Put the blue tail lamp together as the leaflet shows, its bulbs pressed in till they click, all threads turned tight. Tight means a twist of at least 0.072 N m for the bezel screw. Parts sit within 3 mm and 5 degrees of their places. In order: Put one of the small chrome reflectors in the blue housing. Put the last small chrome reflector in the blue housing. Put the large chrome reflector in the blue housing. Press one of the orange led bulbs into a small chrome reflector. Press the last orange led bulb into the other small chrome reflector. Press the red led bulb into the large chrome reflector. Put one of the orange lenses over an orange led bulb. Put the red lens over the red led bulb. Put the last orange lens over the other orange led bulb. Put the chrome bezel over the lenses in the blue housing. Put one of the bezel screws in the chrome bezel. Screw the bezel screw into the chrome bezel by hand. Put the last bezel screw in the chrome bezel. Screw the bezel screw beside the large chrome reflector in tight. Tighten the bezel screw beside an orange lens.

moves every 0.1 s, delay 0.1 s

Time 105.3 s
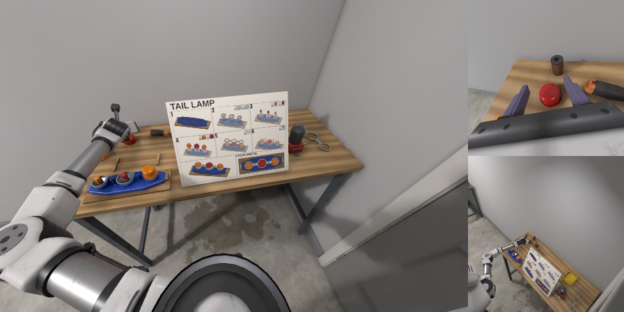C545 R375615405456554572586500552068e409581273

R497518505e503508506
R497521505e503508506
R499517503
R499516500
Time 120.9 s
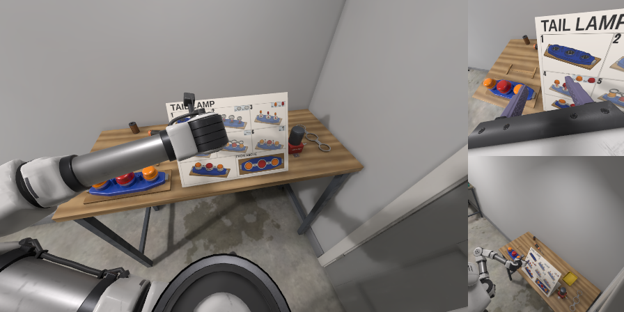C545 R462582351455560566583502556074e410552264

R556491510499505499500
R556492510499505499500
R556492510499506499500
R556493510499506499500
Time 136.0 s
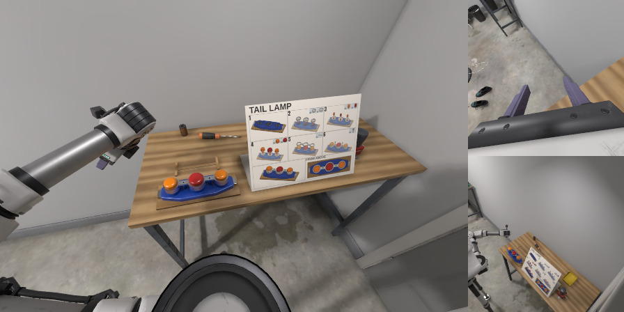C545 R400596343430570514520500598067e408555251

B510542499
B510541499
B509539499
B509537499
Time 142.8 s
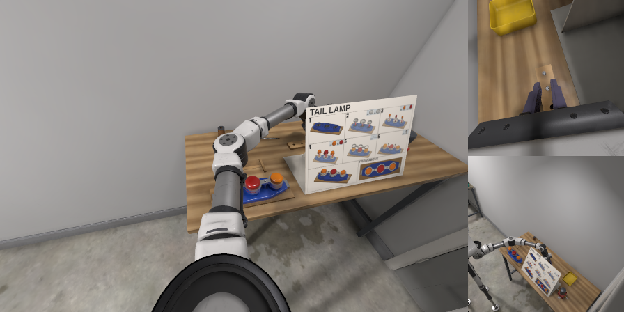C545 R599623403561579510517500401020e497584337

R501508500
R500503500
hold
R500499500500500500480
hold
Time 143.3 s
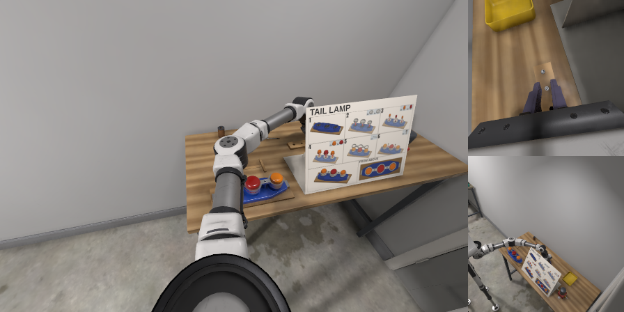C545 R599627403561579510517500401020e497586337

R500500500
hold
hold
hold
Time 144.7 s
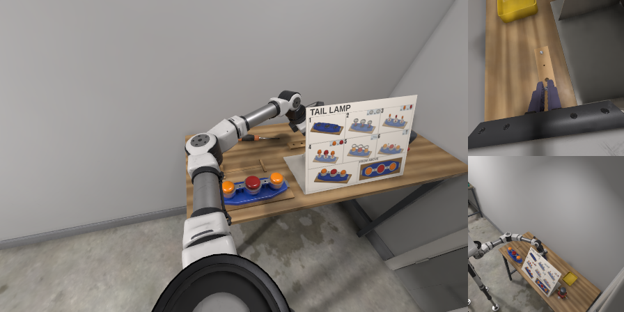C545 R581619399560579514522501402008e475583335

R449498479499497500500
R451496476500497500500
R454495472500497500500
R457494469499497500500
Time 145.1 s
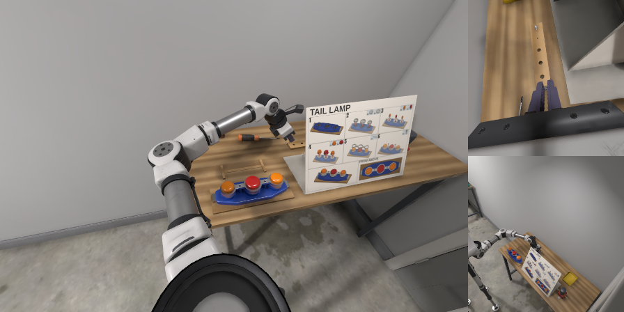C545 R559617391560579517526501404008e453584327

R460493465499497500500e458504469
R462491462499497500500e459502466
R466490459500497500500
R470489457500497500500
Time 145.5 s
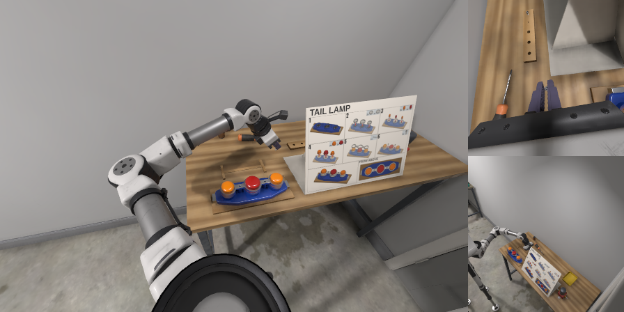C545 R542614376559578520531501405008e435585314

R474487455499497500500
R477487454499497500500
R480489454499498500500
R482492458499498500500
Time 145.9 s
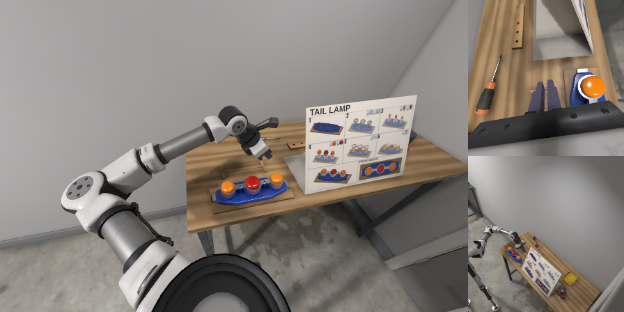C545 R530609358557579523536501407008e421582298

R487498468
R492503480
R497504491
hold
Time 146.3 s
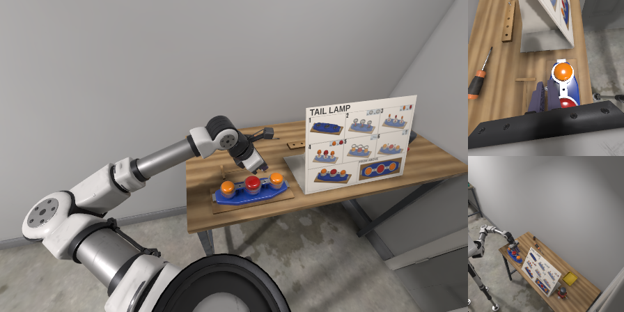C545 R524608344557579524538500407008e414582287

hold
hold
R502500492
R505500485
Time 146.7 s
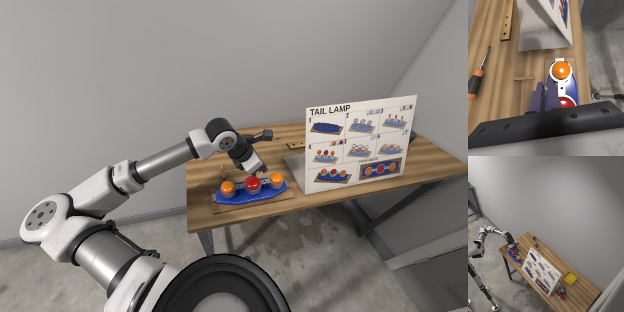C545 R524609343557579523538500407008e414583287

R506502482
R505504484
R503507490
R501509496
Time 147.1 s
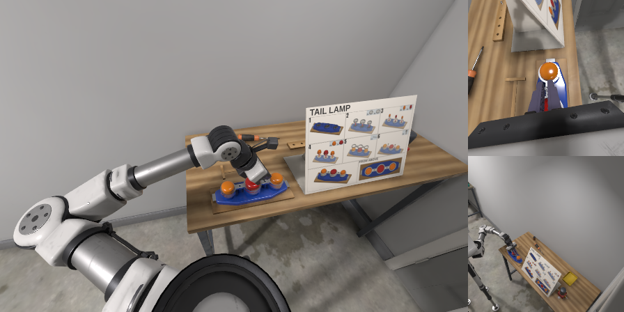C545 R526610336557579523538500407008e413582285

R501509499
R500507500
R500510500
R500512500
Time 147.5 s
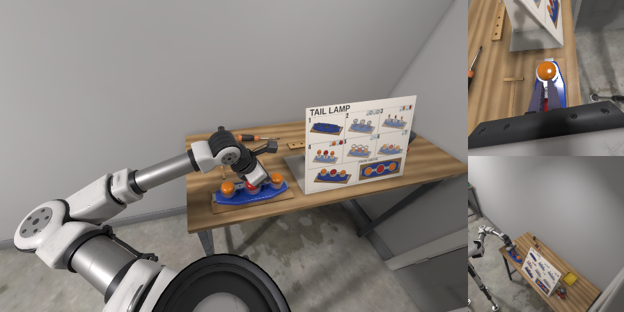C545 R526612336558578524538501407008e413584284

hold
hold
hold
R501503500
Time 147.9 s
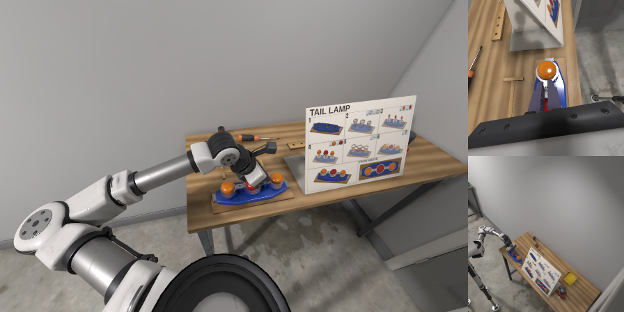C545 R526612336558578524538501407008e413585284

R501497500
R501491500
R500487500
R500491500
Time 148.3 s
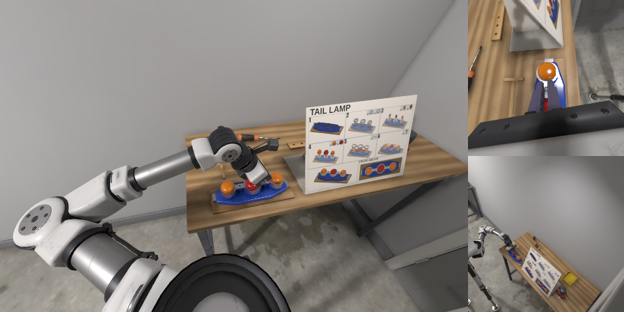C545 R526609336557579523538500407008e413583285

hold
hold
hold
R500504500
R500508501
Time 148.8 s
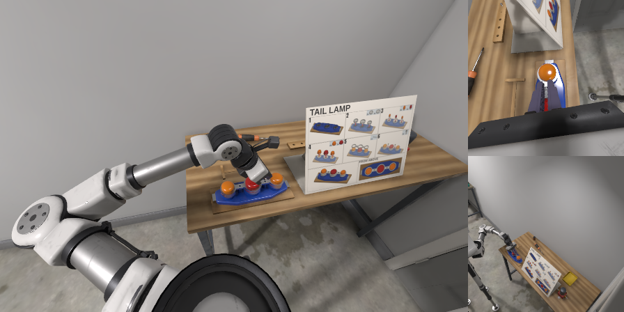C545 R526608336557579523538500407008e413581285

R500508501
R500506501
R500506500
R500506500
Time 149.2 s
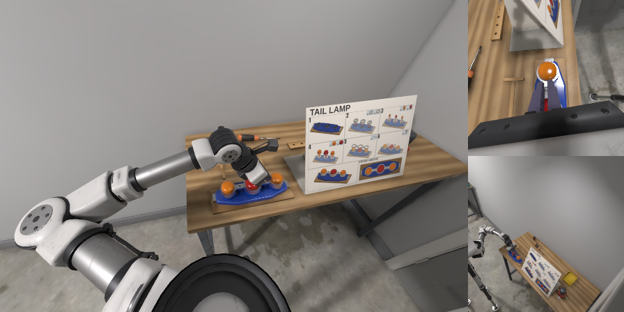C545 R527611336557579523538500407008e413583285

hold
hold
hold
R499501499
hold
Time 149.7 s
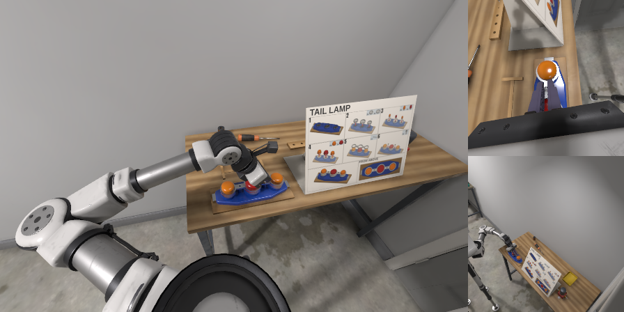C545 R527613336557579523538500407008e413584284

R500502499
R500504499
R500505500
R500504500
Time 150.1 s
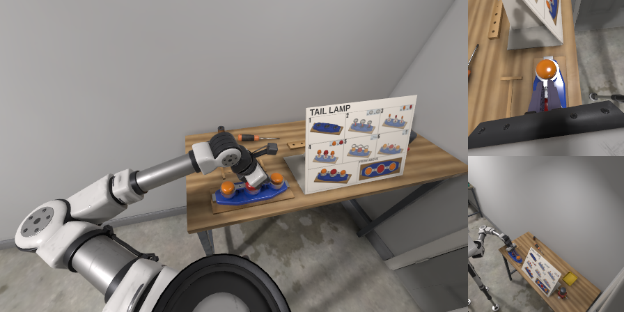C545 R526614336557579523538500407008e413584284

hold
R500503500
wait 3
R500502501
hold
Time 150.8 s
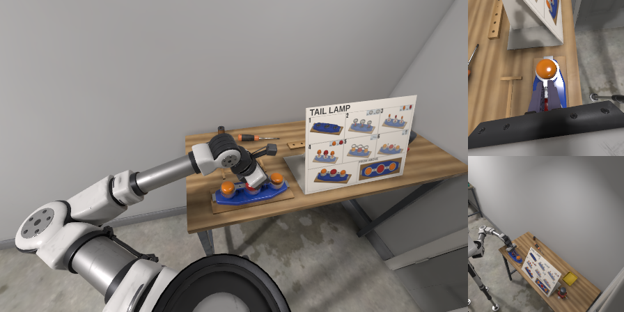C545 R526614336557579524538500407008e413585284

R500502502
hold
R499502501
R500501500
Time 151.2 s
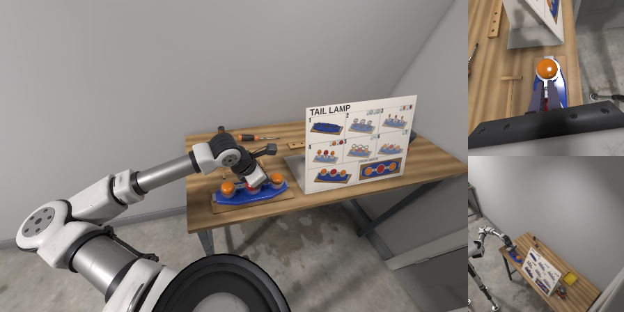C545 R526615336557579523538500407008e413585284

R500500499
R501501499
hold
R500501500
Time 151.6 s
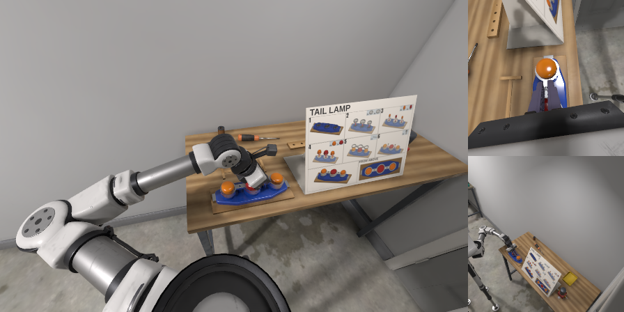C545 R526615336557579523538500407008e413585284

hold
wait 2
R500500499500500500510
R500500499500500500504
hold
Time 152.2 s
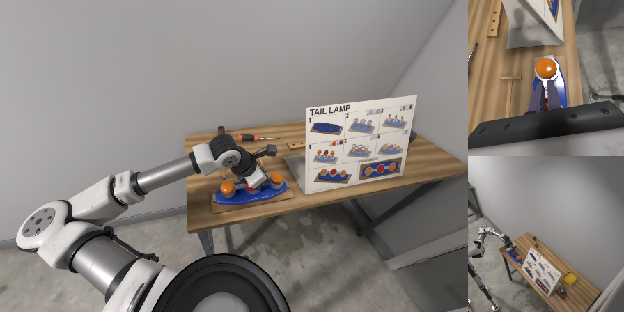C545 R526615336557579523538500407008e413585284

hold
hold
hold
R500494501
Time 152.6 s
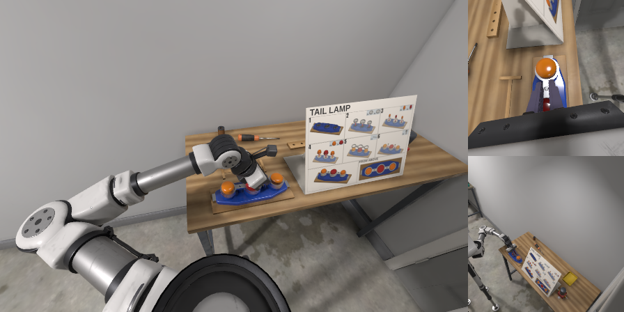C545 R526615336557579523538500407012e413585284

R500484501499499500500
R500481500493491500500
R499487500484479500500
R499494500478471501500
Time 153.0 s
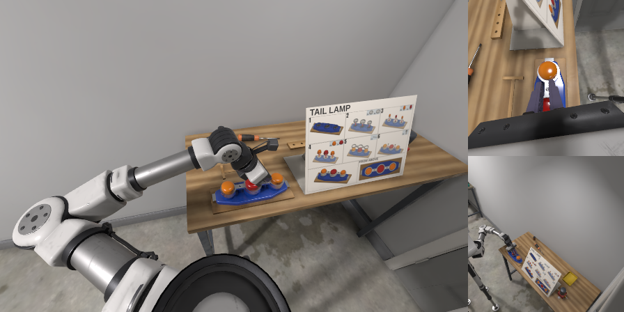C545 R526610336556580523542496410012e413581285

R499498500476467502500
R500499500477465502500
R499500500478463503500
R498501500480462503500
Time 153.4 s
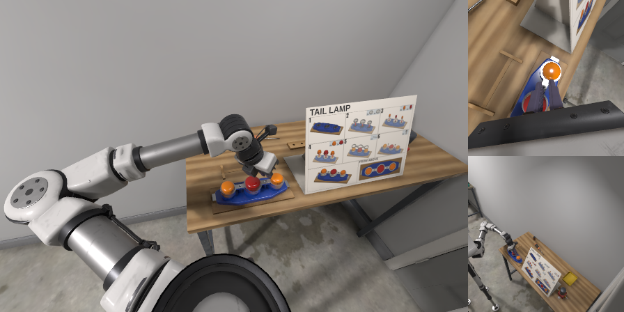C545 R526608336544588518578472444012e417568291

R499502500481462504500
R499501500483462504500
R499501500484461505500
R498501500486461506500e516484514
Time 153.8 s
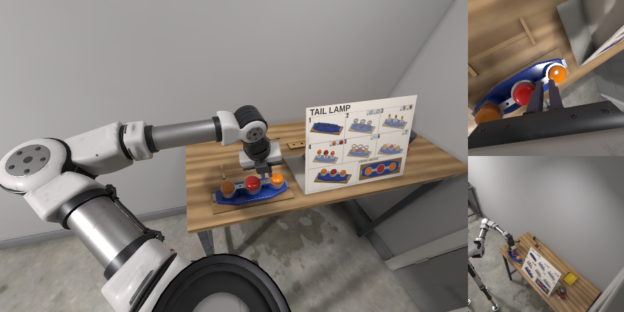C545 R526609336531594513595469502012e423553296

R498501500487460506500e516494517
R499502500489460506500e515500518
R499502500490460507500e516501519
R499503500491460508500e516500518
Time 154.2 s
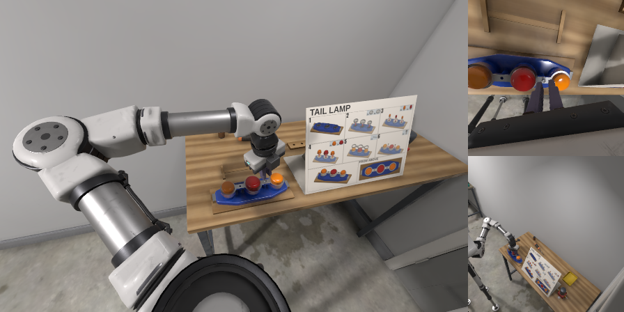C545 R525609336518598508582481553012e430549302

R499503500493461508500
R499504500496468507500
R499505500498478505500e512489505
R499505500498488503500
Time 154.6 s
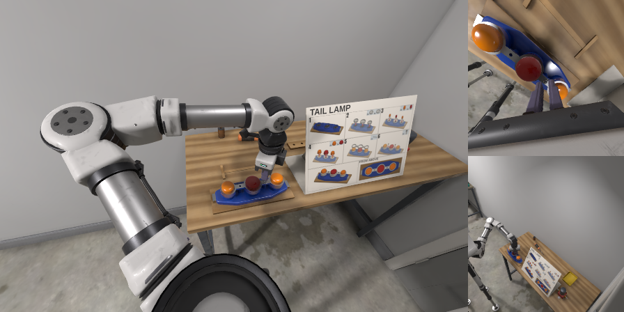C545 R525611336503600502537497593012e437545308

R500503500499495501500
hold
hold
hold
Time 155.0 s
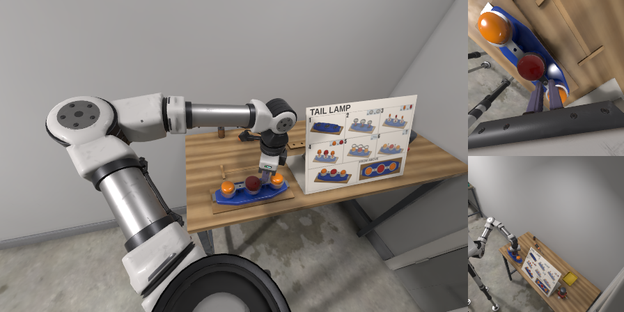C545 R525612336500600500526500597012e439544309

R502504499
R503508497
R503509497
R501508499
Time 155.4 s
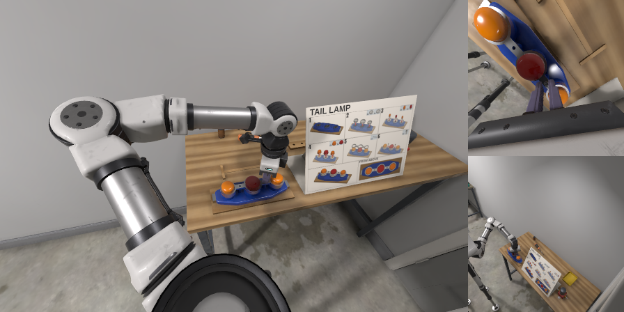C545 R526614335500600500526500597012e439544309

R500505500
hold
hold
R500500500500493501500
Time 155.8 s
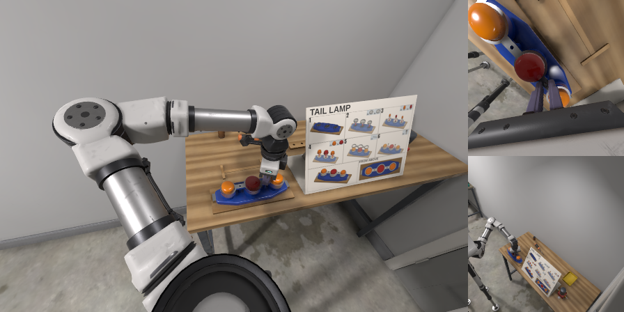C545 R526616335500600500526500597012e439545310

R499501501500487501500
R500501501500484500500
R500500500500484500488
R500500500500490500500
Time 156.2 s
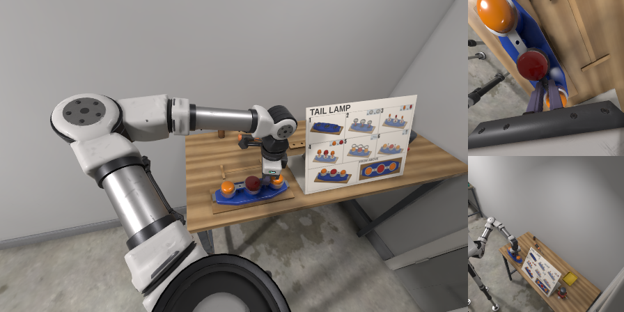C545 R526616335500600500508500600012e440543310

R500500500
hold
R500500500500504500500
R500500500500523500500
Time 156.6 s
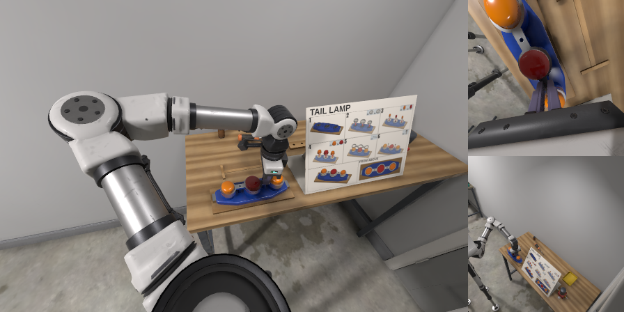C545 R526616335500600500503500600008e441542309

R500500500499545500500e495519506
R500500500499555500500
R500500499499557500500
R500500500500557500500
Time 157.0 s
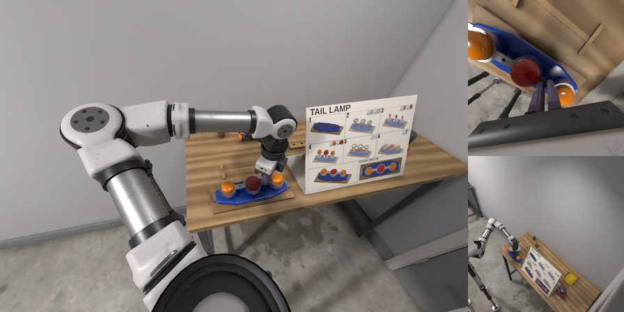C545 R526616335500600500553500585008e439548311

R500500500499557500500e497521506
R501500500499557500500
R501500500499557500500
R501500500500557500500
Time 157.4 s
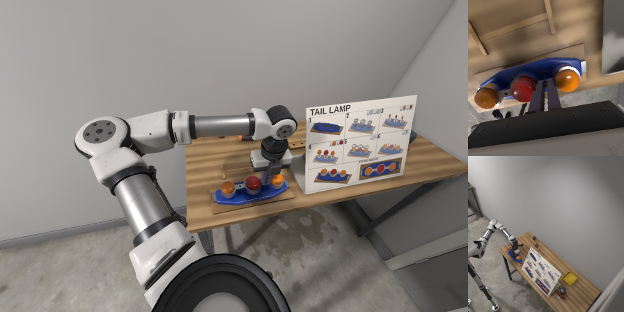C545 R525616335499600500600501506008e438556313

R501500500499557500500
R501500500499558500500e501519505
R502500500499558499500
R502500500499557499500
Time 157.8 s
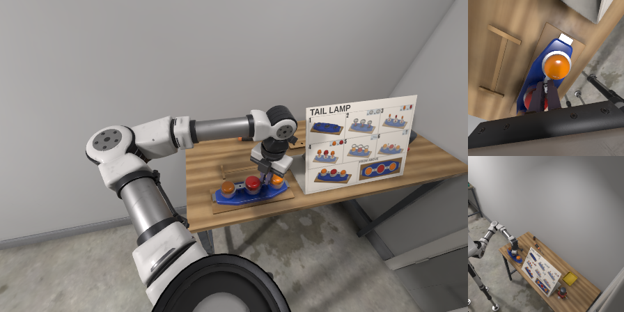C545 R525616335499600500571501429008e438563315

R502500500499557499500
R502500500499557499500
R502500499499558499500
R503500499499558500500e500507502
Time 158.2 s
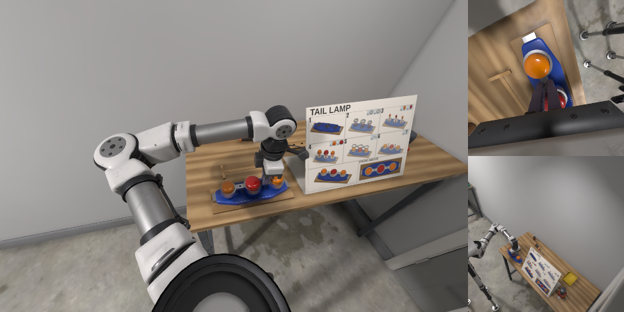C545 R525616335499600500495500400008e438569316

R502500499499557500500e501496500
R502500499498557500500
R502500499498557500500
R502500498498558500500e500502501
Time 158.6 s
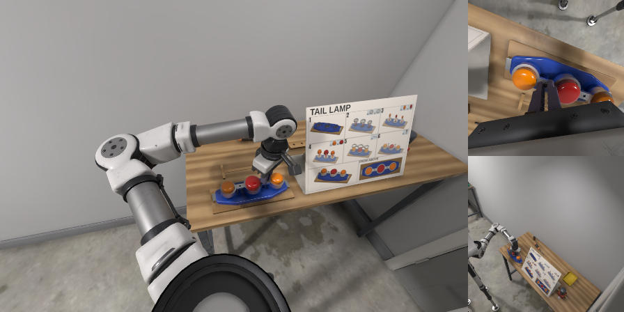C545 R525616335499600500422500437008e438569316

R502500498499558499500e498494498
R502501498499557499500
R502501498498557500500
R502501498498558500500e501502501
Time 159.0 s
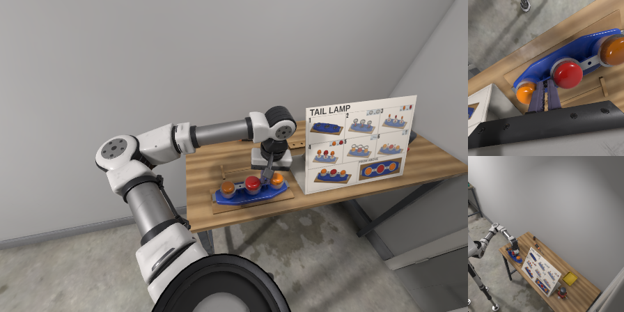C545 R525616335500600501401500516008e438570316

R501501498499558500500e501493499
R501501498499557500500
R501501498499553500510
R501501499499534500504
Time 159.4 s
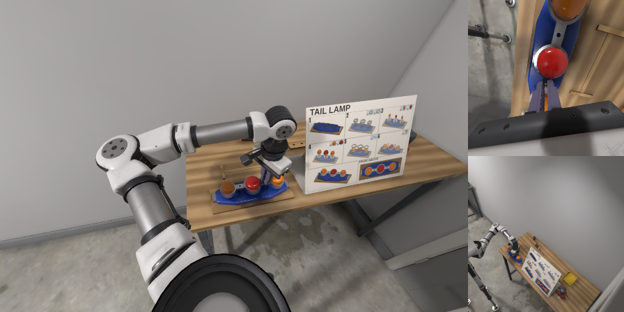C545 R525616335500600501446499584008e438570316

R501501499499513500500
hold
hold
hold
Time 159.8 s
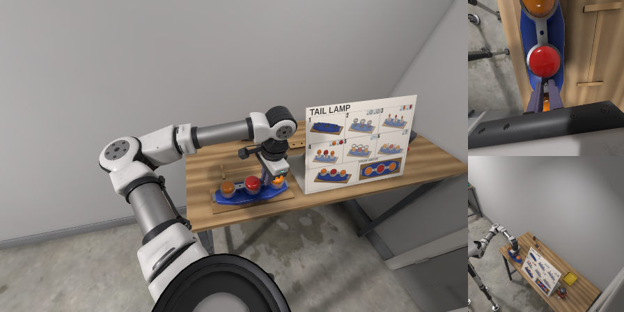C545 R526616335500600500465500594012e438572317

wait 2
R499495500500487500500
R499491501500474500500
R499491501500468500500
R500494500501466500500
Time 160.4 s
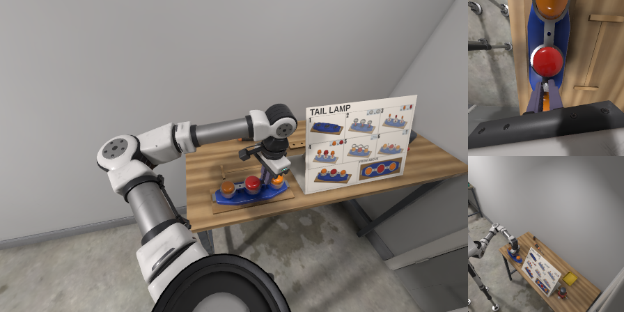C545 R525615335500600500453500588012e438570317

R500497500501458500500
R500499500500450500500
R500499500500446499500
R500500500501444500500
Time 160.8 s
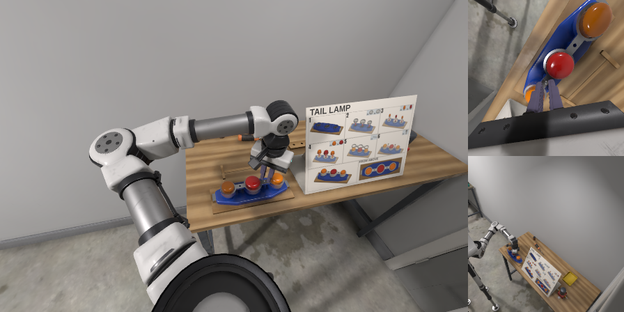C545 R525613335500600500408500540012e438564316

R500500500501444500500
R500500500500444500500
R499500500500444499500
R499500500501444500500e500479493
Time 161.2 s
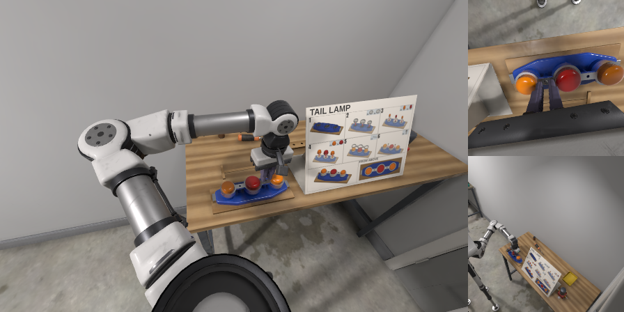C545 R525613335500600500405500470012e438557314

R499500500501444500500
R500500500500444500500
R500500500500445499500e499495497
R500500500501445500500e499499499
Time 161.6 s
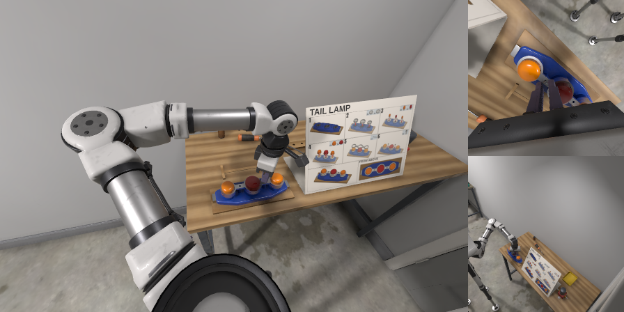C545 R525613335500600500467500406012e439549311

R500500500501444500500e500502501
R501500500501444500500e500501501
R501500500500444500500e501498500
R500500500500444500500e501502501
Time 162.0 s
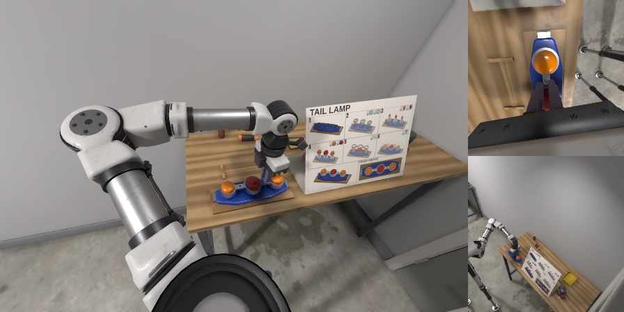C545 R525613335500600500537500407012e438549311

R500500500501444500500
R500500500501444500500e500503501
R500500500501444500500e499502500
R500500500501444500500e499504501
